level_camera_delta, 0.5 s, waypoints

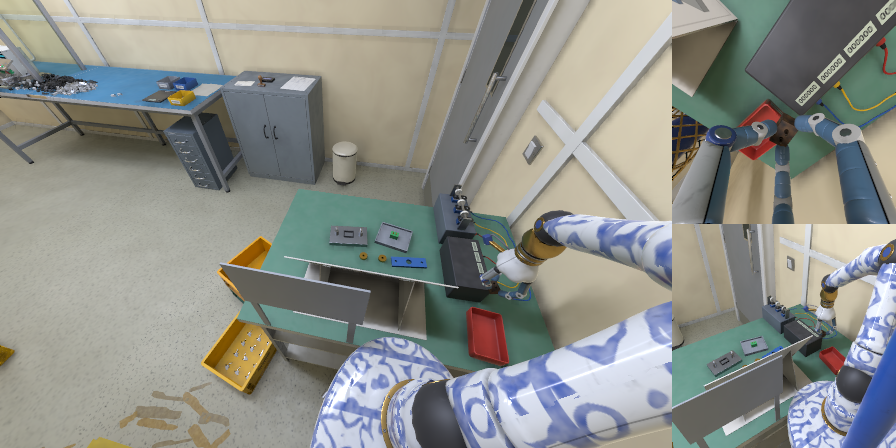R 454 620 314, 0 100 0, 100 0 2, 27, tips 0 -18 144, 22 10 146, -21 10 146. Base. Head 11 49. Camera 767, 0 75 66, 100 0 0

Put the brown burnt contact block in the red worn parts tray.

R502542402499536500486t500504498i486497495m515497495 B500500500
